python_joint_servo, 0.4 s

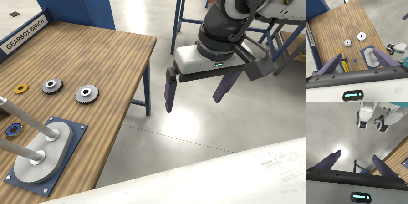R joints 94 49 -81 130 -80 97 -99, 331 -172 138, 0 0 -100, 0 100 0, 128. L joints 113 77 -77 106 -69 95 -9, 432 329 306, 32 -32 -89, -71 -71 0, 128. Torso joints 352. Base. Head -13 56. Camera 139 -16 468, 54 -13 -83, -23 -97 0
right.servo_j([1.642, 0.858, -1.416, 2.264, -1.399, 1.701, -1.721])
right.gripper.move(0.128)
left.servo_j([1.966, 1.345, -1.345, 1.853, -1.198, 1.656, -0.155])
left.gripper.move(0.128)
torso.move(0.352)
base.move(0.000, 0.000, 0.000)
head.move(-0.228, 0.981)

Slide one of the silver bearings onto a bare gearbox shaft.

right.servo_j([1.642, 0.860, -1.416, 2.266, -1.400, 1.700, -1.720])
left.servo_j([1.966, 1.343, -1.345, 1.852, -1.198, 1.658, -0.155])
base.move(0.000, 0.000, 0.238)
